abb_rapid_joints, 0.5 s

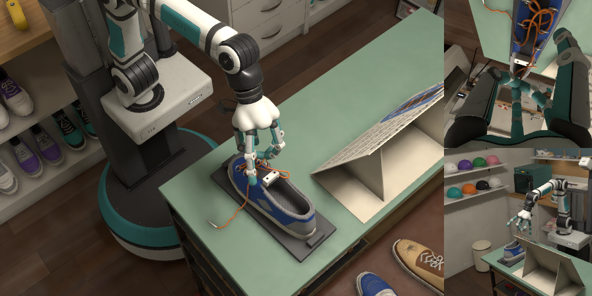R joints -5 3 92 -12 59 -39, 637 8 198, 46 -14 -88, 62 76 21, 0, tips 0 -6 135, 89 -29 145, 4 4 136, -7 4 134, -89 -29 145. Torso joints 455. Base. Camera 1087 -420 1114, -48 33 -81, 66 75 -8
MoveAbsJ [-5.2,2.6,92.1,-12.2,58.7,-38.9], vmax, fine, tool0;
g_MoveTo 0.0;
Set_thumb [0.0,-6.3,135.1];
Set_index [89.2,-29.1,144.8];
Set_middle [4.0,4.1,135.7];
Set_ring [-6.9,4.5,133.8];
Set_little [-88.8,-29.1,145.3];
Set_torso [455.1];
Set_base [0.0,0.0,0.0];

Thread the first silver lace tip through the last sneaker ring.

MoveAbsJ [-4.9,1.7,94.0,-13.0,55.6,-35.1], vmax, fine, tool0;
Set_thumb [0.0,4.6,125.5];
Set_index [88.9,-29.0,144.9];
Set_middle [-3.8,-4.6,127.7];
Set_ring [1.0,-1.1,127.0];
Set_little [-88.5,-29.0,145.4];
Set_base [0.1,-0.1,0.0];
